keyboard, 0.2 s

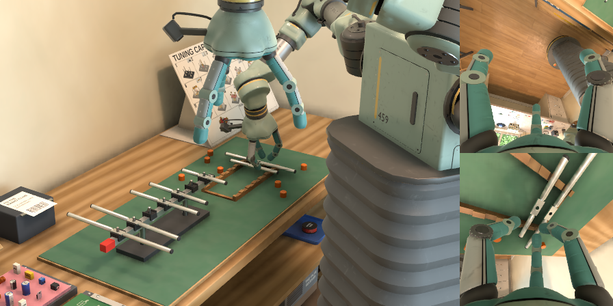R 102 843 1902, 17 95 27, 51 -32 80, 27, tips 0 -38 147, 11 7 147, -11 7 147. L 16 372 975, 0 100 0, -38 0 92, 142, tips 0 82 147, 71 -41 147, -71 -41 147. Base. Camera 906, 0 40 92, 100 -1 0

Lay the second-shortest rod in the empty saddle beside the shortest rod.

R> q1 x1
